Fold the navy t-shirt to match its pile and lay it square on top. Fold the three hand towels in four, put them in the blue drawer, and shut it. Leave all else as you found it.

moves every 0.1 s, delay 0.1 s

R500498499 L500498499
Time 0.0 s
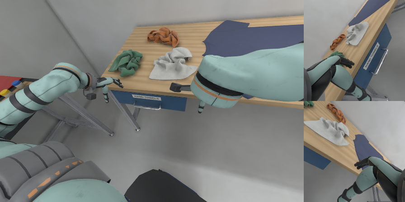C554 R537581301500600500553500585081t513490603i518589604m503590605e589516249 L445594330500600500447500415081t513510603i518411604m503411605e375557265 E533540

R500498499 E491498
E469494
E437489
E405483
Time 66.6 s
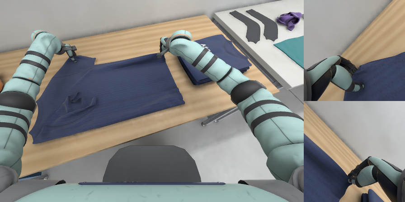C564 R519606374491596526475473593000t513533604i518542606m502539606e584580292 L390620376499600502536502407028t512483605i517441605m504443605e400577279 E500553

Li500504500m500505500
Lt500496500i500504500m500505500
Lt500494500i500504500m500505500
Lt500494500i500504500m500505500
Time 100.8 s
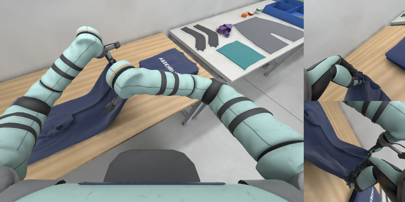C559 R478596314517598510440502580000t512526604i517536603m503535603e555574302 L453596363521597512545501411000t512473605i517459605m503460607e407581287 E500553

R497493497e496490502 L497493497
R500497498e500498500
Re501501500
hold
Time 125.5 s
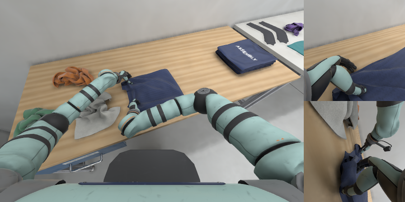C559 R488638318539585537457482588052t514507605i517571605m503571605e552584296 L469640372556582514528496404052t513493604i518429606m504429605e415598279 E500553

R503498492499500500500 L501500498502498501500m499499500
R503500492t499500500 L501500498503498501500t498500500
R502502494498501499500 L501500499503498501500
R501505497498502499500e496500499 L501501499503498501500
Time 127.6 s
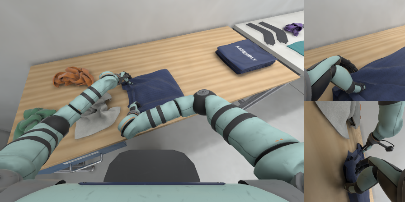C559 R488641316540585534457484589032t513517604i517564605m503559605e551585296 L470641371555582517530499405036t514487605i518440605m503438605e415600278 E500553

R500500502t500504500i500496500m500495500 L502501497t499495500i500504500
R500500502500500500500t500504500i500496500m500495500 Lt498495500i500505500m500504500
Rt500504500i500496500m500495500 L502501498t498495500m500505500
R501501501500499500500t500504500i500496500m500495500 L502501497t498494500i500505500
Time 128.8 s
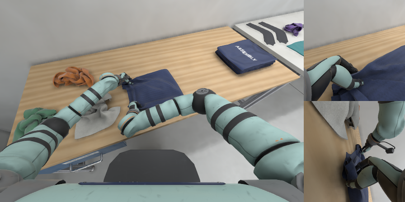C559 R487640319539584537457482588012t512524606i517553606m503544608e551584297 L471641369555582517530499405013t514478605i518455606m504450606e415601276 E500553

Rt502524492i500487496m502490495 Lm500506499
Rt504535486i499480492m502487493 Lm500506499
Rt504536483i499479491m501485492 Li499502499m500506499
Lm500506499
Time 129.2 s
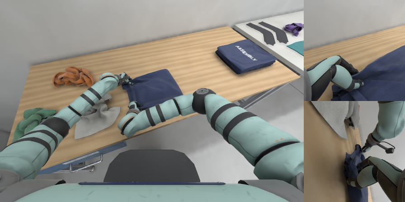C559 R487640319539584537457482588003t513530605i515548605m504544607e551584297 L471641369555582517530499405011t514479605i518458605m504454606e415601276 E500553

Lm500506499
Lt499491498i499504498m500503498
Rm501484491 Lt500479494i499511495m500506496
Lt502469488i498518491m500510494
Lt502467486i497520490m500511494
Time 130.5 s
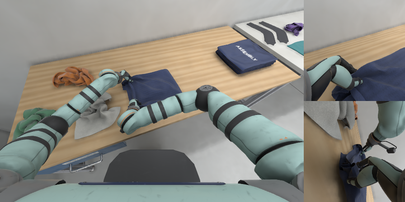C559 R488635319538586533458484589003t514530605i521547604m503544608e553582298 L471635369553583516530499405003t515475604i518459605m503459605e415600277 E500553

R503485500498501501500 L503484500
R502487500498501500500 L503487500499500501500
R502490500498501500500 L502490499
L501494499500500501500
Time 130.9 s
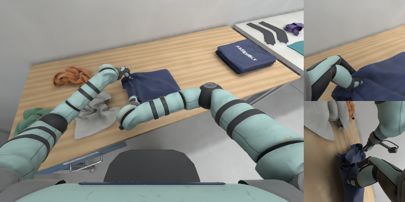C559 R489629319537588529459487590003t514530605i521547604m503544608e555580299 L472629369551584515530499405004t514476605i514459605m503459606e414598279 E500553

hold
hold
R501498498
hold
hold
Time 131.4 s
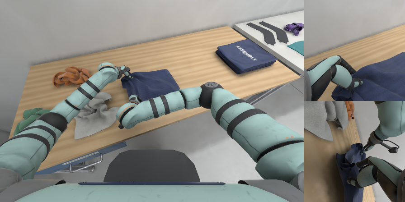C559 R489628319537588528460488591003t514530605i521547604m503544608e555580299 L472628369551585515530499405004t514476605i514459605m503459605e414597279 E500553

hold
L501498499
R501495499500500501500 L502495499500500501500
R502491500499500503500 L502491500499500503500
R504488500498500505500 L503487500498500504500
R505485500497500505500e511491505 L505484501498500505500
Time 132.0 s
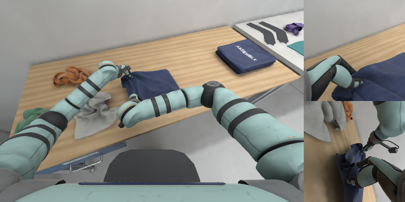C559 R490626319535590527460488591003t514530605i521546604m503544608e556579300 L473626370548586514530499405004t514476605i514459605m503459605e415597280 E500553

R505483501497501505500e511490505 L505483501498500507500
R505483501498501506500e512492504 L504482501498500507500
R504483501498500506500 L504482501498500506500
R504483501497500506500 L504483501498500506500
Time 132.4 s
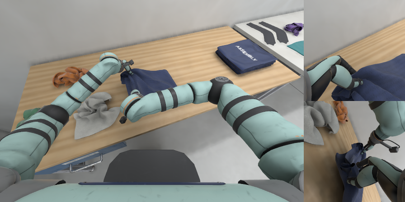C559 R491619320527593524462488592003t514530605i521546604m503544608e561576301 L474619371540591511530499405004t514476605i514459605m503459605e417593285 E500553

R504483501497500506500 L504483501498500506500
R505483500497500506500 L505482501497500506500
R505483501497501505500 L504482501497500507500
R505483501497501505500 L504483500498500507500
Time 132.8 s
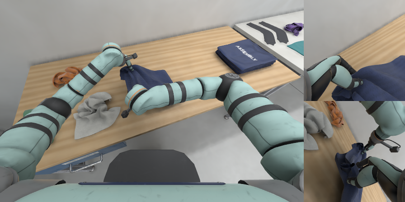C559 R492612321518597519463489592003t514530605i521546604m503544608e567573302 L475613371532595508530497405004t514476605i514459605m503459605e420588290 E500553

R504483500498500506500 L504483500498500506500
R504484500498500506500 L505483501498500506500
R504487500498500505500 L504486501498500505500
R503490500498500503500 L502489500499500503500
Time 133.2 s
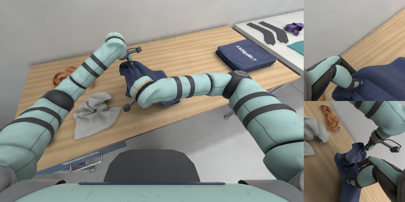C559 R494606321510598515464489593003t514530605i521546604m503544608e571571303 L476606372523597505530497405004t514476605i514459605m503459605e424583294 E500553

R501494499 L501493499500500502500
hold
R500498499
hold
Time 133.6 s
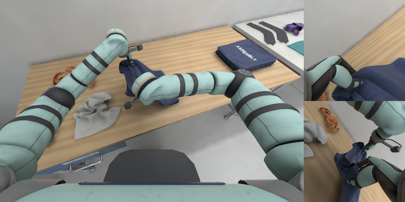C559 R494604321508599514464490593003t514530605i521546604m503544608e573570303 L477604372520598504531498405004t514476605i514459605m503459605e425582296 E500553

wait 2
R499498498 L500498498
R498498498 L499498498 B501498500
R497499498 L497498498 B501497500
R497499497 L497498498 B501496500
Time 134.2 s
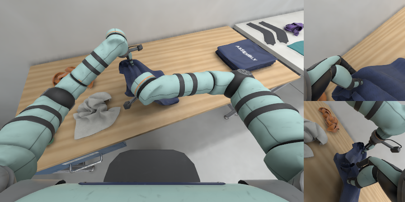C559 R494604321508599514464490593003t514530605i521546604m503544608e573570303 L476604372520598504530498405004t514476605i514459605m503459605e425582296 E500553

R496498496 L496498496 B502494500
R495498496 L494498496e493498499 B503493500
R494499496 L493499496 B503492500
R492499496 L492498496 B503491501
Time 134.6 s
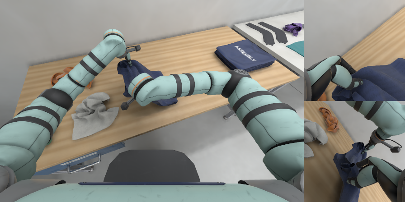C559 R491604320508599514464490593003t514530605i521546604m503544608e570570304 L474604371520598504531498405004t514476605i514459605m503459605e422582295 E500553

R491498495 L491498495 B504490501
R490498494 L491498494 B505489500
R490498494 L490498495 B505488500
R489498494 L489498495 B504488500
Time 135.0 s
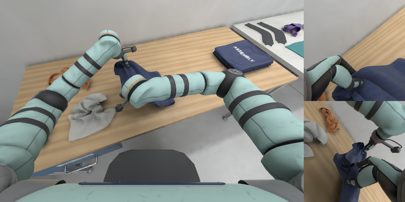C559 R487604319508599514464490593003t514530605i521546604m503544608e566570304 L470604369521598504530498405004t514476605i514459605m503459605e419582293 E500553

R488498494 L489498494 B505487500
R487498493500500501500 L487498493 B505486501
R488499493 L487498493 B505486501
R488498493 L487498493 B506485500
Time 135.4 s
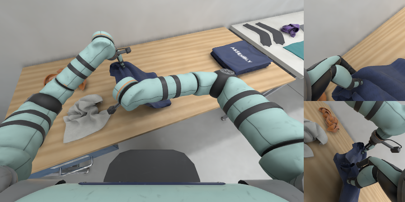C559 R481604317508599514464490593003t514530605i521546604m503544608e560570304 L465604367521598504530498405004t514476605i514459605m503459605e414583290 E500553

R487498493 L487498493 B506485500
R487498493 L487499494 B506485500
R485498493 L486498493 B506484500
R486498493 L486498493 B506484501
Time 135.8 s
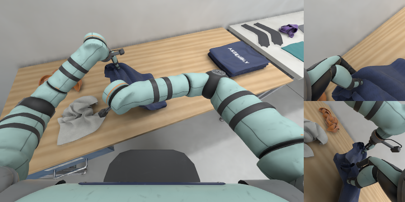C559 R475604314508599514464490593003t514530605i521546604m503544608e553570303 L458604365520598504530498405004t514476605i514459605m503459605e409583287 E500553

R487498493 L487498493 B506485501
R487498492 L486498493 B506485500
R486498493 L486498494 B506485500
R487498494 L487498494 B505486501
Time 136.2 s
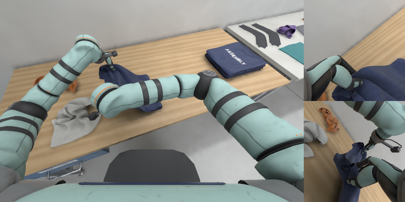C559 R469604311508599514464490593003t514530605i521546604m503544608e546570302 L452604362520598504530498405004t513476605i514459605m503459605e404583283 E500553

R488499493 L488498494 B505486501
R488498493 L488498493 B505486500
R490498494500501500500 L490498494 B505487500
R490498494 L490498495 B505488500
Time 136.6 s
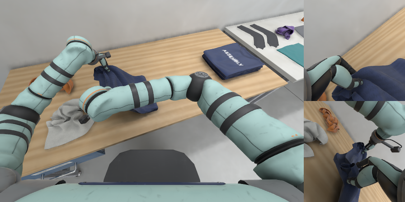C559 R463604309508599514464490593003t514530605i521546604m503544608e540569300 L446604360521598504530498405004t513476605i514459605m503459605e399583280 E500553

R490498495 L490498495 B504489500
R491498495 L491498495 B504490501
R492498494 L492498495 B504491501
R494499495 L493498496 B503492500
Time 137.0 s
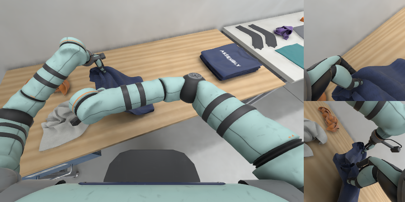C559 R458604307508599514465490593003t514530605i521546604m503544608e535569298 L441604358520598504530498405004t513476605i514459605m503459605e396582276 E500553

R495499496 L495498497 B502493500
R495498497 L496498497 B502494500
R497498497 L496498497 B502495500
R498498497 L497498497 B502496500
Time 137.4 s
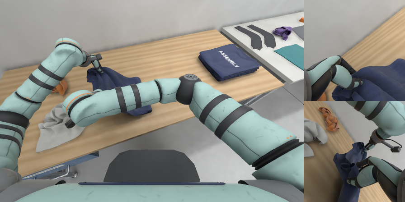C559 R455604306508599514465490593003t514530605i521546604m503544608e532568297 L438604357520598504530498405004t513476605i514459605m503459605e394582275 E500553

R499498498 L499498498
hold
hold
hold
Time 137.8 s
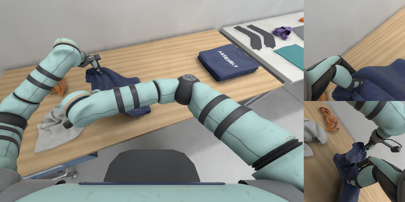C559 R454604306508599514465490593003t514530605i521546604m503544608e531568296 L437604356520598504530497405004t513476605i514459605m503459605e393582274 E500553

hold
hold
R502494501499500502500e503496503 L501494501499500502500
R501490502498500505500e506491506 L501490502499500505500
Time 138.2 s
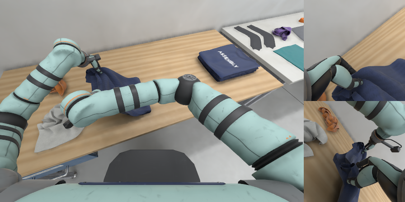C559 R454604306508599514465490593003t514530605i521546604m503544608e532568297 L437604357520598504530497405004t513476605i514459605m503459605e394582274 E500553

R501486504497500507500e510487508 L501485504499499508500
R502482506496500509500e513490508 L501482505498499510500
R502481506495500510500e515496507 L501480506497499511500
R502481506495500510500 L501480506497499511500
